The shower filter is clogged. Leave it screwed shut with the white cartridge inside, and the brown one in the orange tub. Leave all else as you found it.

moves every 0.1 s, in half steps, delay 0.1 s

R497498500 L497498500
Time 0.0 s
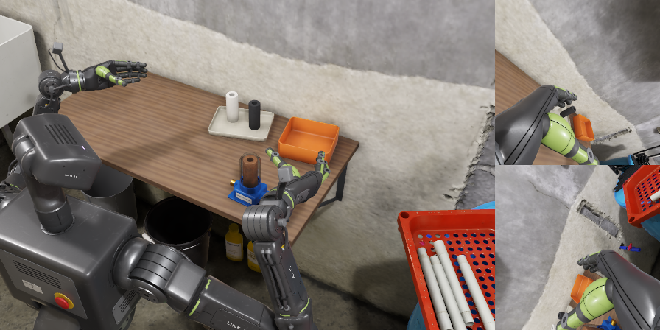C541 R525684466485501599595526514096t515488623i521606624m504606625r487607622l472604602e524747391 L419693565596500471472486405096t515512623i521394624m504394625r487393622l472396602e339757527

R497494500 L498494501
R498482501e500484500 L498484501e500484500
R498468501e498470501 L497470500e499470498
R497456500e500458500 L497456500e500458500
R497446500e503448498 L498448501e501452504
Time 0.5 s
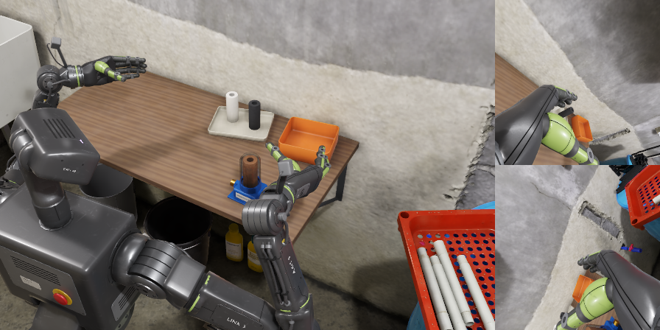C541 R525679466485501599595526514096t515488623i521606624m504606625r487607622l472604602e524743391 L419688565596500471472486405096t515512623i521394624m504394625r487393622l472396602e339753527

R500446500e503448498 L500448500e501452504
R500456500e500458500 L499456498e500458500
R497458500e500462500 L497458500e500460500
R497456500e500458500 L497456500e500460500
R497458500e500460500 L497458500e500460500
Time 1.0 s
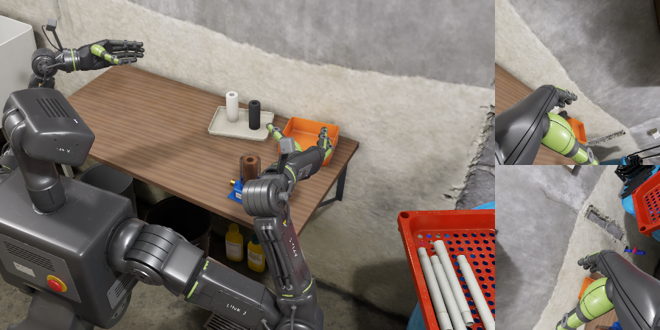C541 R526667466485501599595526514096t515488623i521606624m504606625r487607622l472604602e524730390 L419677565596500471472486405096t515512623i521394624m504394625r487393622l472396602e339740528

R497460500e498464501 L497460500e499462498
R497462500e498464501 L497462500e499462498
R497468500e497472502 L499468498e499468496
R499482498e494486502 L499482498e498480494
hold
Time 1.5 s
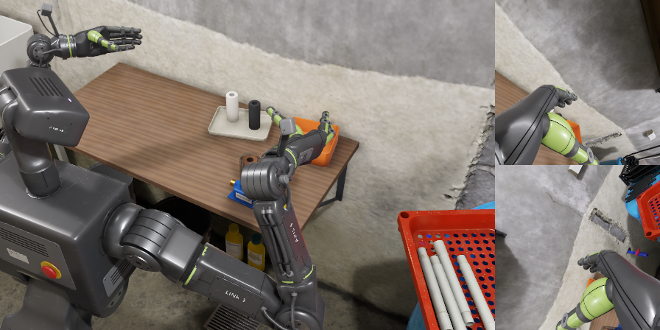C541 R525657466485501599595526514096t515488623i521606624m504606625r487607622l472604602e524720390 L419666565596500471472487405096t515512623i521394624m504394625r487393622l472396602e339730527

R497498500
R497496500 L497498500
hold
hold
B501500496
B504500485
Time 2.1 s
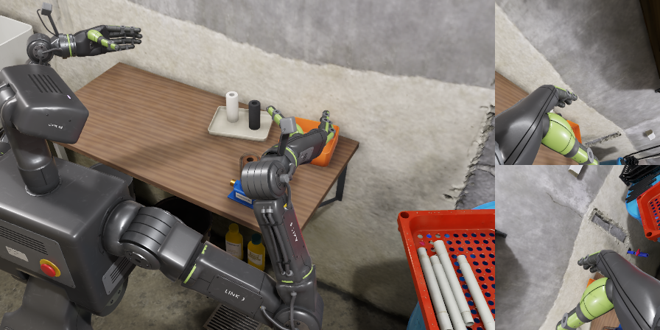C541 R526657466485501599595526514096t515488623i521606624m504606625r487607622l472604602e524719391 L419666565596500471472486405096t515512623i521394624m504394625r487393622l472396602e339729527

B508499470
B512498457
L502500503 B515498445
B518498436
B519497430
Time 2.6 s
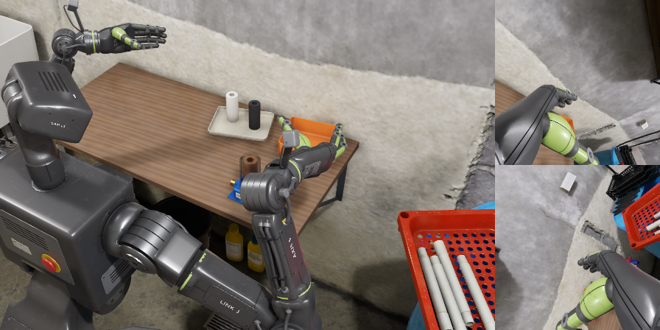C541 R531656456495501600596526504096t515488623i521606624m504606625r487607622l472604602e521719379 L435666566592500462462487408096t515512623i521394624m504394625r487393622l472396602e355729538

B520497428
B519497429
B518498433
B517498439
B514498448
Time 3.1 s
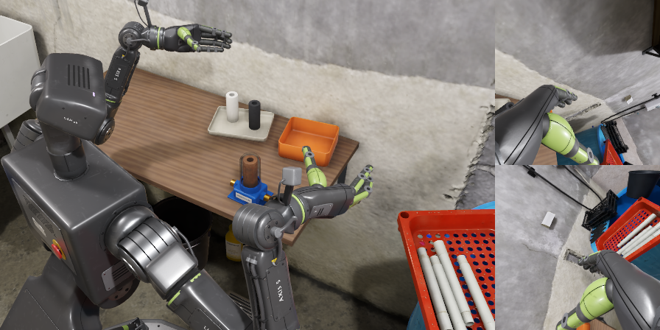C541 R541657427524501597594526476096t515488623i521606624m504606625r487607622l472604602e510719358 L481666559577500437437486423096t515512623i521394624m504394625r487393622l472396602e392729554

B511498461
B507499475
B503500489
hold
hold
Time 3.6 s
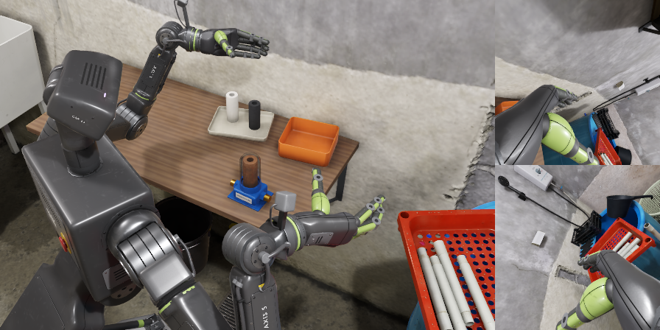C541 R543657413536501593590526464096t515488623i521606624m504606625r487607622l472604602e503719348 L501666552568500427428486432096t515512623i521394624m504394625r487393622l472396602e411729558

hold
hold
hold
hold
hold
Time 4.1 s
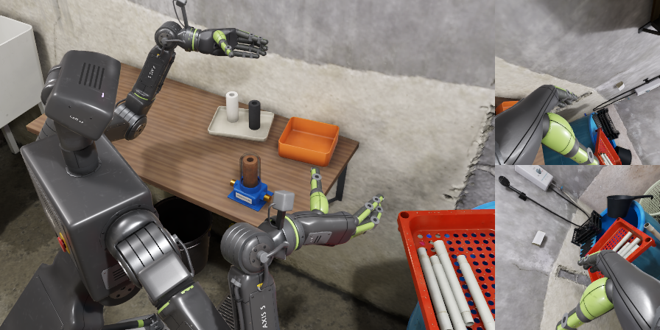C541 R542657413536501593590526465096t515488623i521606624m504606625r487607622l472604602e503719348 L500666552569500427428486432096t515512623i521394624m504394625r487393622l472396602e411729558

hold
Lr500501500
Li501500500m501500500r500518501l500505503
Li502500500r501547490l503533506
Li502500500m502500500r502562461l507560489
Lr502544450l507557460
Lr502517458l502529455
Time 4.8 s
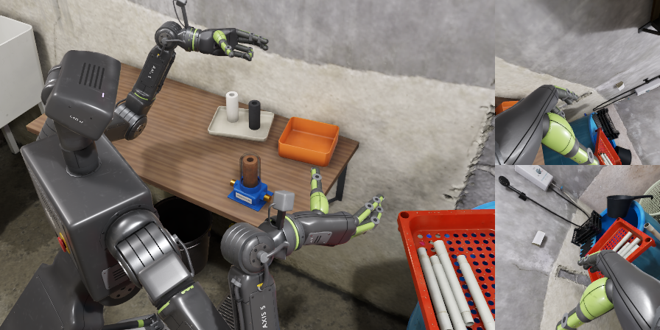C541 R542657413536501593590526465096t515488623i521606624m504606625r487607622l472604602e503719348 L500666552569500427428486432096t515512623i523395624m506394625r489453597l477445601e411729558

Lr501502480
Ll500499489
Ll501500495
Rr500499500 Lr500500499l501500497
Ri501500500m501500500r500482501l500495503
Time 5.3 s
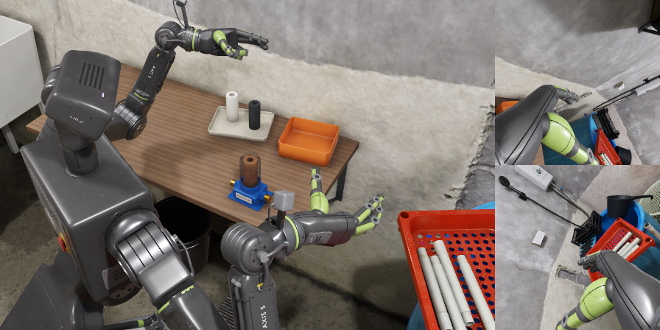C541 R542657413536501593590526465096t515488623i521606624m504606625r487607622l472604602e503719348 L500666552569500427428486432096t515512623i523394624m506394625r490460567l478461561e411729558

Ri502500500r501452490l503467506
Ri502500500m502500500r502438461l507440489
Rr502457449l507443460
Rr501483462l502471455
Rr501498481
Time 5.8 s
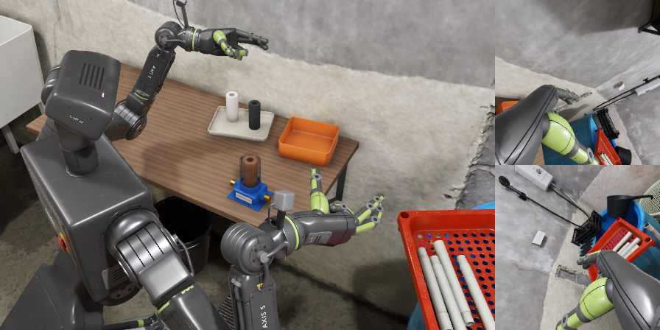C541 R542657413536501593590526465096t515488623i523606624m506606625r489541578l478538580e503719348 L500666552569500427428486432096t515512623i523394624m506394625r490460566l479461560e411729558

Rl500501489
R498498501t500504501i500497501m500496500r500500495l501500495 Lt500496501i500506501m500505500
R502502509498496501500t500507502i500494502r500500497l501500497 L498504497498500504500t500490501i500508501m500510500
R508510519498488504500t500502501i500497501r500500499 L498510491495502509500t500491501i501507501m500505500
R507526538496480508500t500501500 L498516484491504517500i501504500m500505500
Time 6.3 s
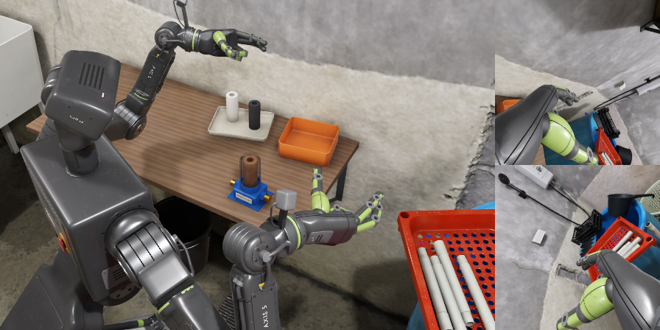C541 R543657414534502594590527467095t515492624i523602626m506603625r490540566l479539560e503719348 L500667551569501427428484432089t515505624i523402625m506401625r490460566l479461560e411729558

R502544557492474509500t500499500 L498522478490506526500t500494501i500503500m500503500r500500499
R495556571489470509500 L497526474492506529500t500499500i500501500r500500499
R490562577487468510500 L499526473495506532500t500501500m500501500r500501500
R485566581486468508500 L499526473500508536500r500500501
R481566582484468505500 L497526474505510535500
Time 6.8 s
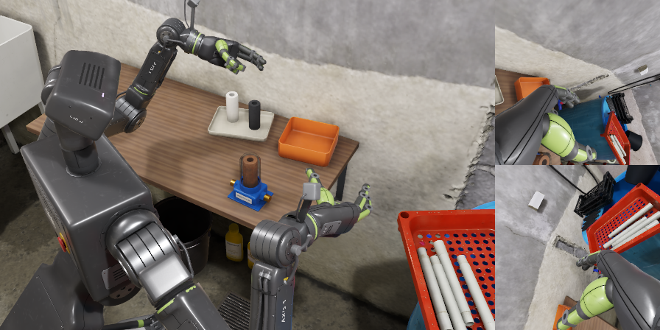C541 R542670430511511599593533486095t515492624i523602625m506603625r490540566l479539560e502722349 L500673545564511424431463437082t515501625i524404626m506404625r490460566l479461559e411724561

R478568581482466504500 L499526473510510535500
R477568580483466501500 L499526473515510534500
R478566581482466497500 L500524472519512533500
R482562581481466495500 L500524472521514532500
R485562578481468492500e537474524 L500524472525516531500e527450504
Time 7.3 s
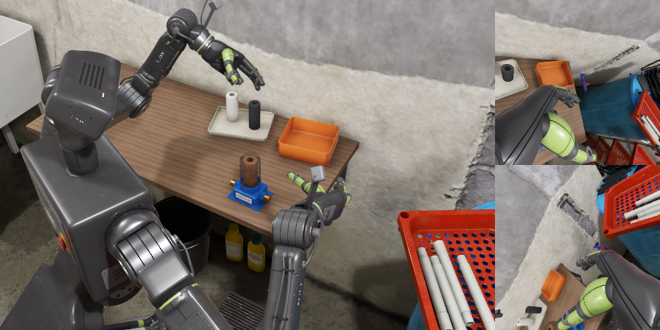C541 R534691454476528593593535514096t515492624i523602625m506603625r490540566l479539560e504719349 L500683537546541421441448438083t515503624i524404626m506404625r490460567l479461559e416713564

R487562577483468491500e545514556 L502524470531516529500e516440510
R487560580483466488500e547534575 L502524470533518525500e512432508
R487560580483464485500 L499524470536520523500e509436505
R485562581485464481500 L498524468539522520500e511436501
R485562581489464480500 L499524467541524516500
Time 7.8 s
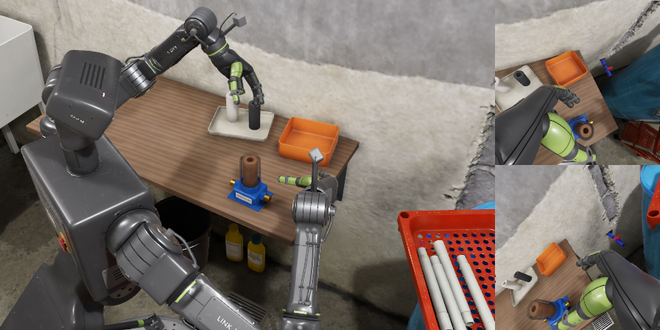C541 R530708473454544577588530536096t515492624i523602625m506603625r490540566l479539560e515721364 L500691530522569431444451433083t515503624i524404626m506404625r490460567l479461559e421697565

R484560579493464478500 L501524466543524512500e517438492
R481562576494464477500 L501528463545526508500e509432493
R478566571497464477500 L498526466547528504500e514450489
R471570564500462474500 L497528464545532502500
R467570555503462475500 L497530464544536498500
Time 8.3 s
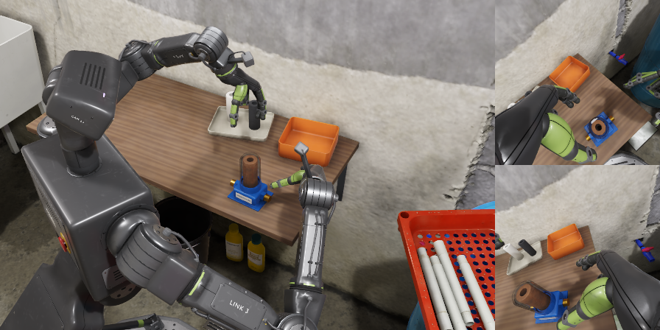C541 R525726493441559555575516564096t515492624i523602625m506603625r490540566l479539560e520730385 L500699522501593463431473432083t515503624i524404626m506404625r490460567l479461559e425681563

R465568543505466478500 L498534466543540494500
R470556529506474482500 L498548471535552490500
R475538517506482488500 L497562480523564490500
R486520508503490495500 L495560491511560494500
L496546498503544498500
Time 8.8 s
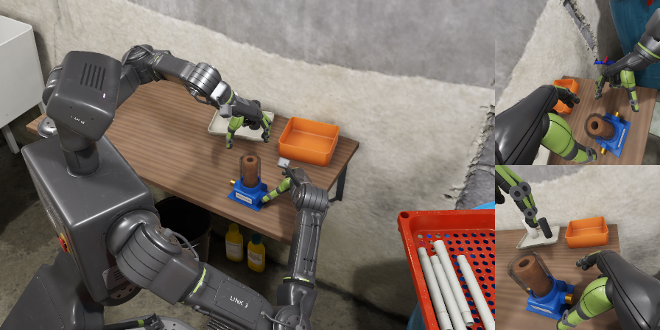C541 R517744503438568540555501584096t515492624i523602625m506603625r490540566l479539560e517738394 L499714515499600499405499470083t515503624i524404626m506404625r490460567l479461559e427684562

L497524500500524497500
R499498498 L499506498499508498500
hold
hold
L497498500500500500500
hold
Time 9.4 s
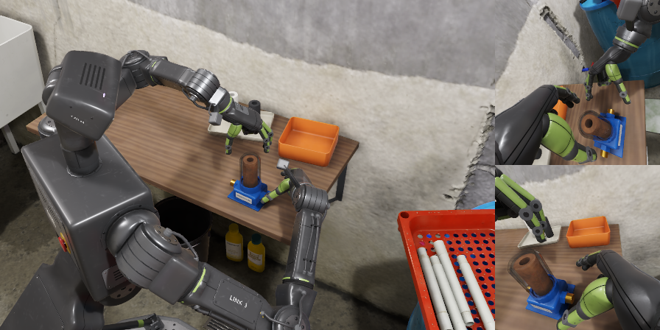C541 R517744504438568540554500584096t515492624i523602625m506603625r490540566l479539560e517738394 L499719515500600500401500486083t515503624i524404626m506404625r490460567l479461559e423689565

R497496500
hold
R497496500
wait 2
R487508506t500504500i500496500m500495500 L503514498500518500500t500496500i500504500m500505500
R474522513500498497500t500505500 L508530497500536500500t500495500
